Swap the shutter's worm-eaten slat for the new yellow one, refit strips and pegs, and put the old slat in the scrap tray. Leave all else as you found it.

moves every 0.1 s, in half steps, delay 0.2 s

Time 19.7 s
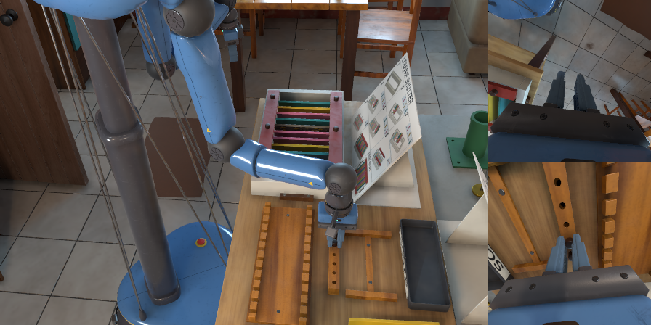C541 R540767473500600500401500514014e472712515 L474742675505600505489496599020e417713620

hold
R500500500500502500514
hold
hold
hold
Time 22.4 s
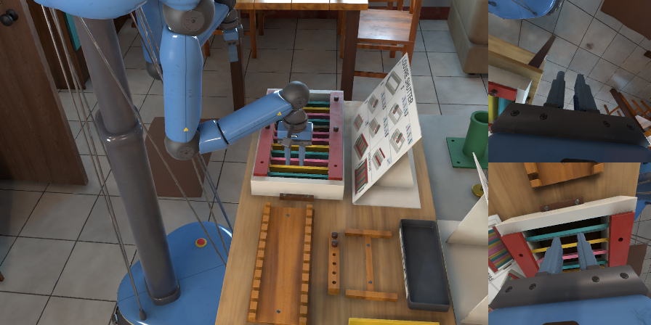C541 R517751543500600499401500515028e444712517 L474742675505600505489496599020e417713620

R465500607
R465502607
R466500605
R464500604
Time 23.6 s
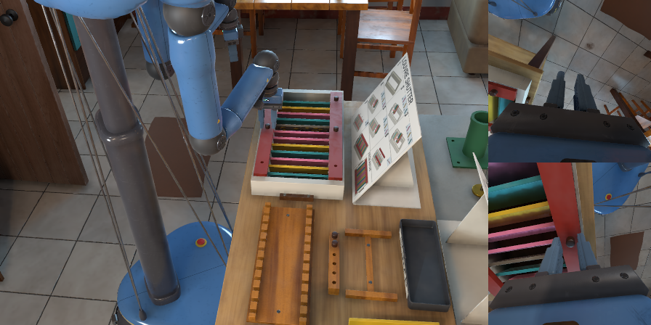C541 R502758590500600500401500515028e459713524 L474742675505600505489496599020e417713620

hold
R500500500500500500472
hold
hold
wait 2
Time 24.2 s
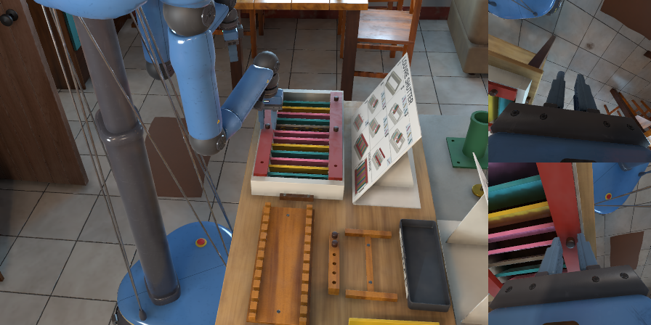C541 R502758590500600500401500515028e459713524 L474742675505600505489496599020e417713620

hold
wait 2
R500496500
R500492500
R500482500
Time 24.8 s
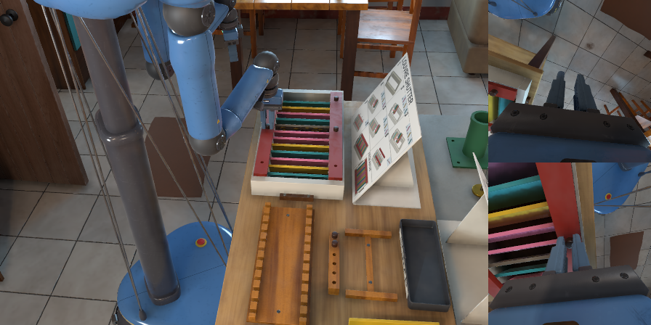C541 R502758590500600500401500515014e459713524 L474742675505600505489496599020e417713620

R500470500
R500462500
R500452500
R504460484501500498500
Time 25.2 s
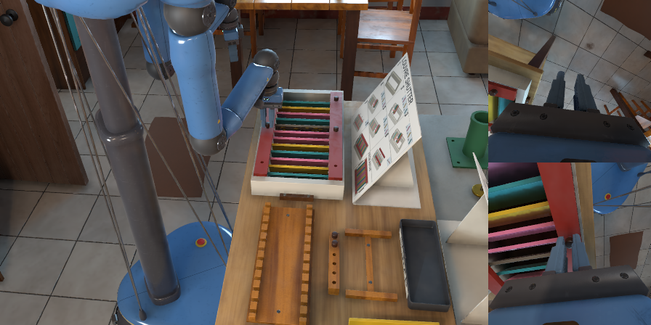C541 R502754590500600500401500515014e460713525 L474742675505600505489496599020e417713620

R514480455
R522496428500498500500
R529500408
R531500400
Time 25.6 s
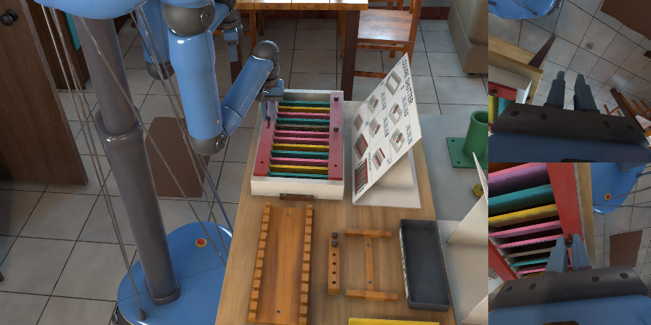C541 R504747584500600501401500515014e457713521 L474742675505600505489496599020e417713620

R529500399
R529502399
R531502400
R533500401
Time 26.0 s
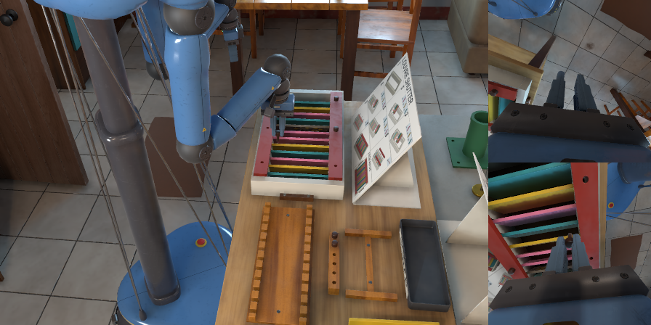C541 R510747562500600501401500514014e448712515 L474742675505600505489496599020e417713620

R532500399
R532502399
R532502399
R532500399
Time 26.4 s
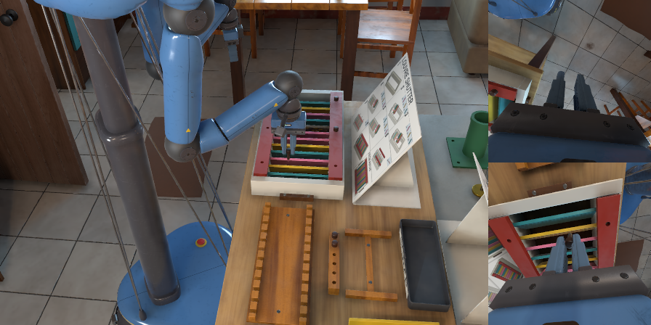C541 R517747540500600502401500514014e443712519 L474742675505600505489496599020e417713620

R532500399
R532502399
R532502399
R532502399
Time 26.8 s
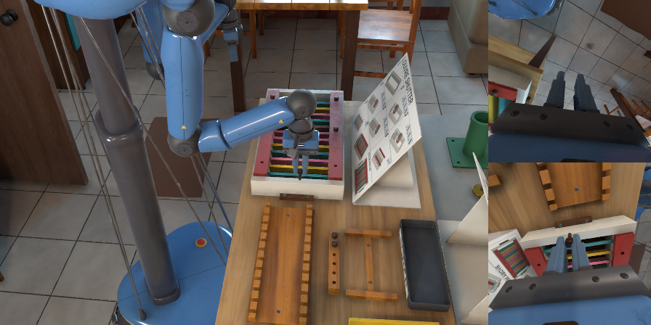C541 R523747517500600501401500514014e449713524 L474742675505600505489496599020e417713620

R532504399
R532508399
R533510401
R533514401
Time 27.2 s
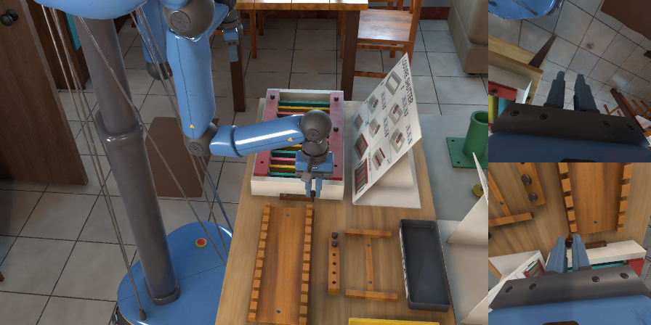C541 R530748495500600501401500514014e460713522 L474742675505600505489496599020e417713620

R532518399
R528522410
R522528432
R515530458
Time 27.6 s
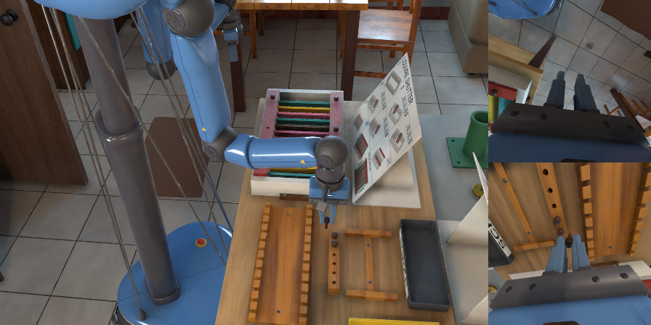C541 R537752474500600501401500514014e472712514 L474742675505600505489496599020e417713620

R507530479
R504522493
hold
R500502500
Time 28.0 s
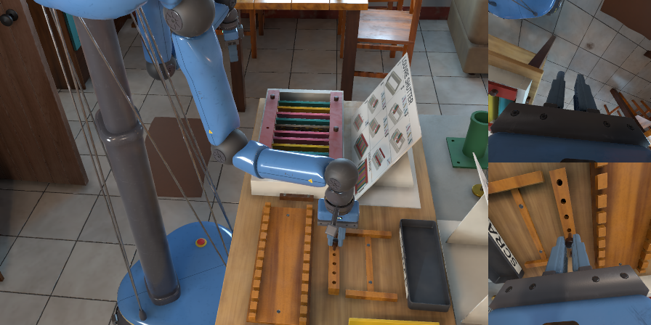C541 R539758465500600501401500514014e475711511 L474742675505600505489496599020e417713620

hold
hold
hold
R499504502
R499510502
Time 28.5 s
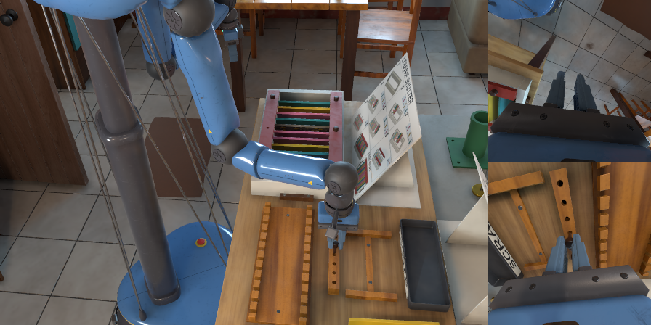C541 R539759465500600500401500514014e475711511 L474742675505600505489496599020e417713620

R500514500
R500516500
R500520500
R500524500
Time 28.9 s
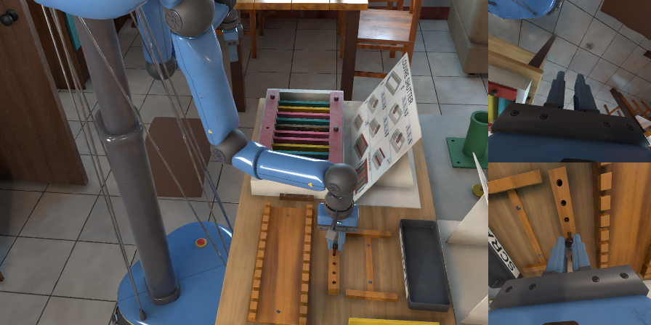C541 R539761466500600500401500514014e474711512 L474742675505600505489496599020e417713620

R500522500
R500518500
R500510500
hold
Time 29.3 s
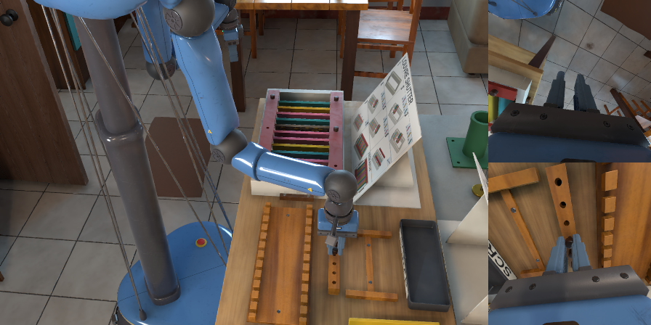C541 R539766466500600500401500514014e474711512 L474742675505600505489496599020e417713620

hold
R500502500500500500514
hold
hold
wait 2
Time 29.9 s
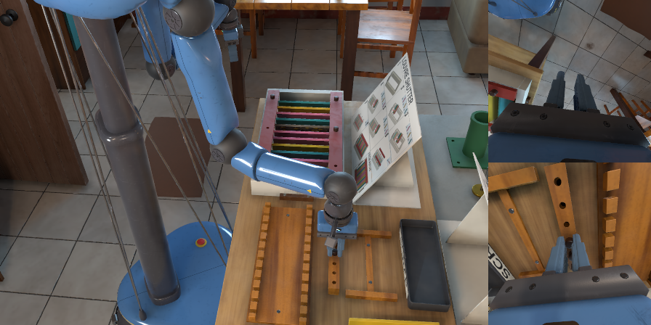C541 R539767466501600500401501514014e474711512 L474742675505600505489496599020e417713620

hold
R499490502
R499472502
R503460520
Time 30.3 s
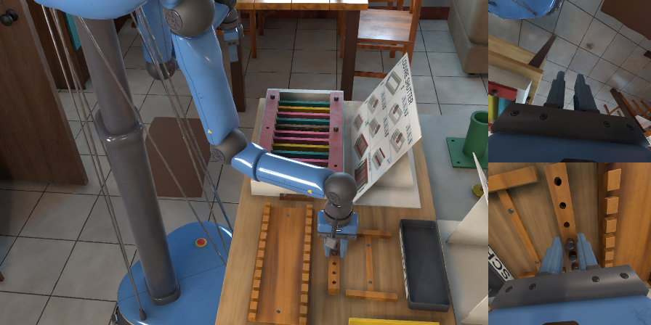C541 R539767466500600500401500514028e474711512 L474742675505600505489496599020e417713620

R508452551
R510456579
R511466594
R513474599
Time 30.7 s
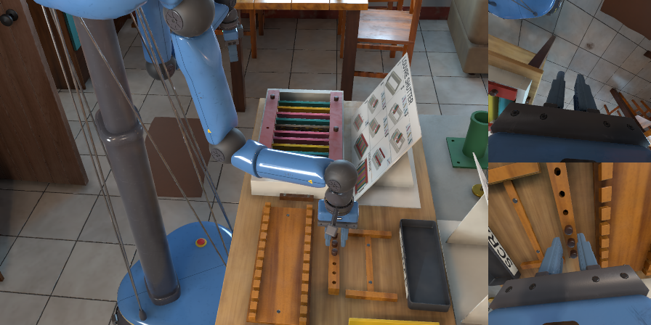C541 R541758473501600500401501514028e472712515 L474742675505600505489496599020e417713620

R514480602
R514486602502500501500
R513492604
R514494605
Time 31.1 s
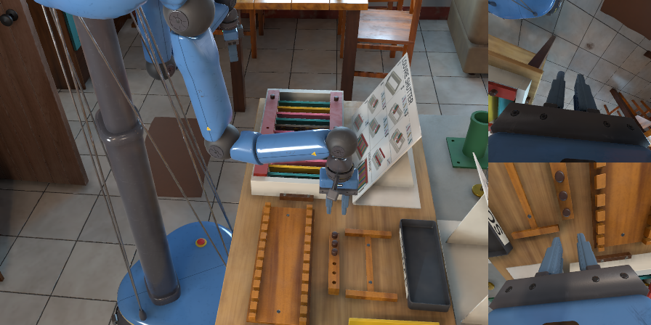C541 R544753495500600500401501514028e469713520 L474742675505600505489496599020e417713620

R514496605
R514498605
R514500605
R514500605
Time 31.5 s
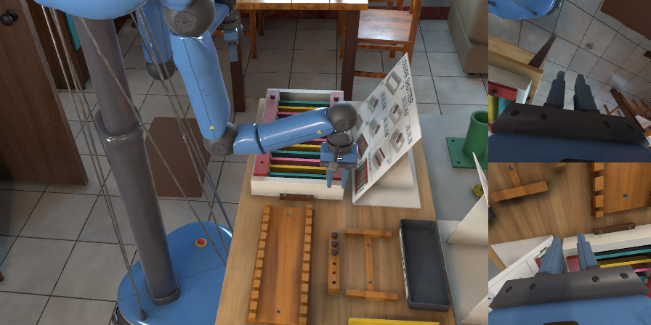C541 R547751518500600500401500514028e470713523 L474742675505600505489496599020e417713620

R514500605
R516500606
R516500606
R514500605
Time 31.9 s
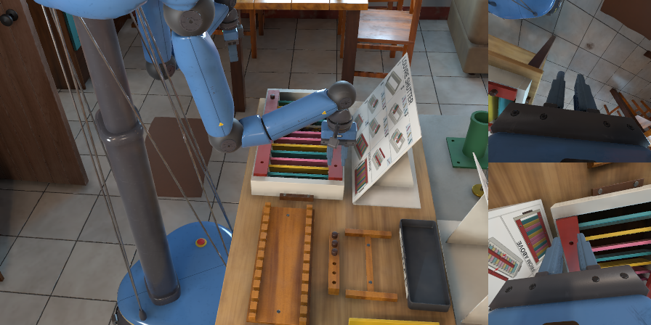C541 R550751541500600500401500514028e475712526 L474742675505600505489496599020e417713620

R514500605
R516500606
R514500605
R512506589
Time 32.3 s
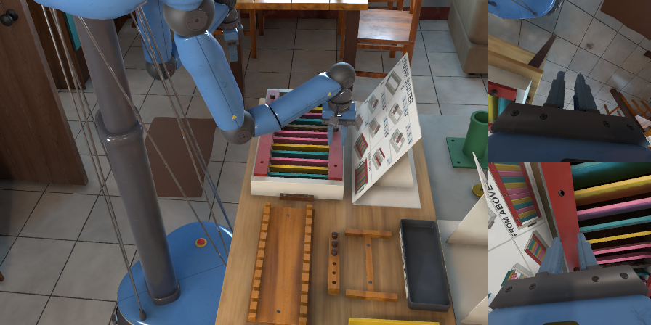C541 R553751564500600500401500514028e483709534 L474742675505600505489496599020e417713620

R509516565
R504524537
R503528515
R501524503
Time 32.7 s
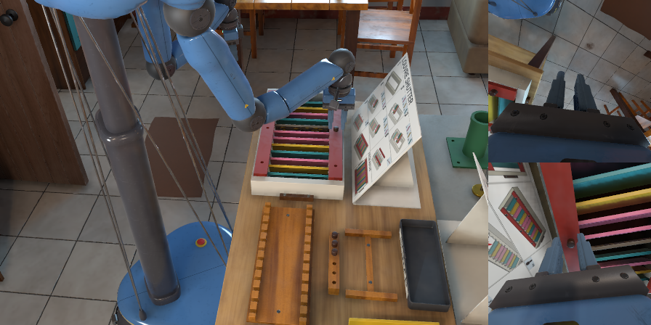C541 R556754581500600500401500514028e488707541 L474742675505600505489496599020e417713620

hold
hold
hold
hold
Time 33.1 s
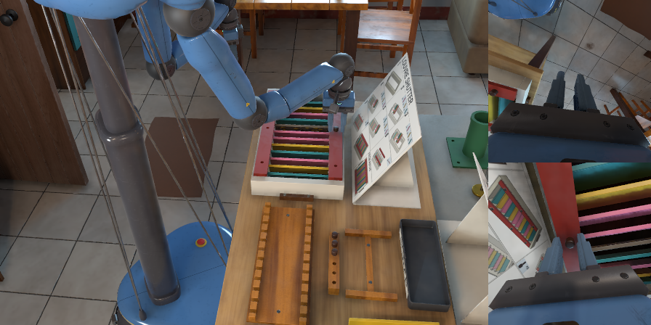C541 R556758582500600500401500514028e488707541 L474742675505600505489496599020e417713620

R500500500500500500472
hold
hold
hold
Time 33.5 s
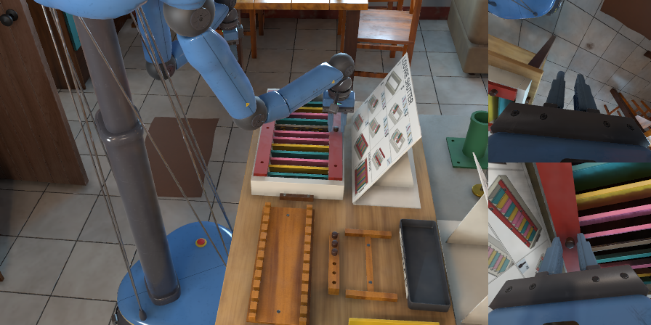C541 R556758582500600500401500514028e488707541 L474742675505600505489496599020e417713620

hold
hold
R500498500
R500492500
R500482500
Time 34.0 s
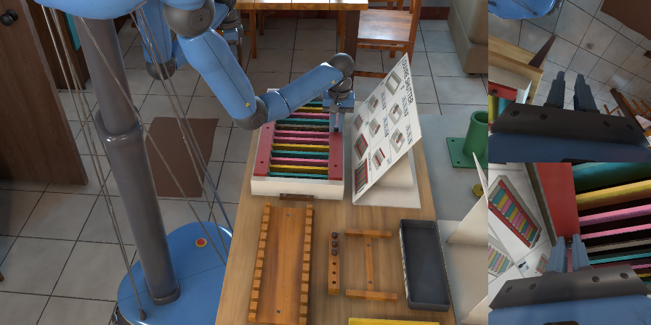C541 R556758582500600500401500514014e488707541 L474742675505600505489496599020e417713620

R500470500
R500460500
R500454500
R496464482
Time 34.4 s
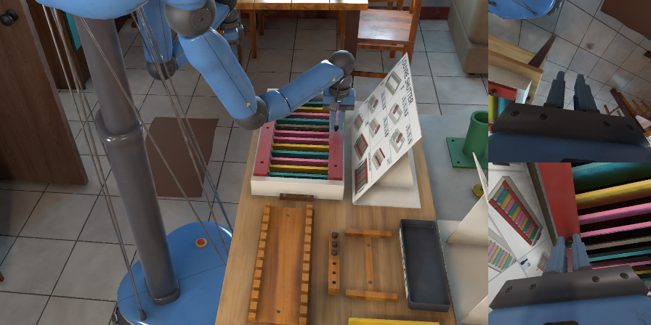C541 R556753582500600500401500514014e488706541 L474742675505600505489496599020e417713620

R492480449
R490490421
R487496401
R485500393
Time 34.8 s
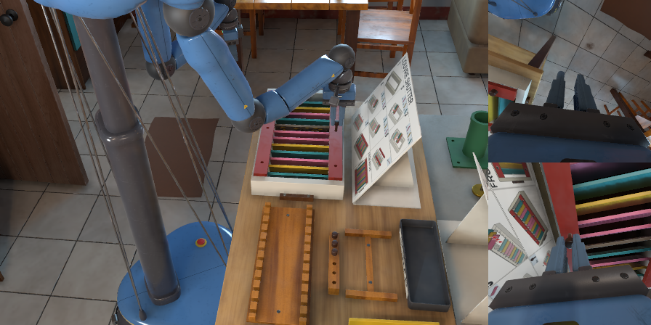C541 R555747572500600501401500514014e485708536 L474742675505600505489496599020e417713620

R484500390
R485500393
R485500393497500501500
R486500391
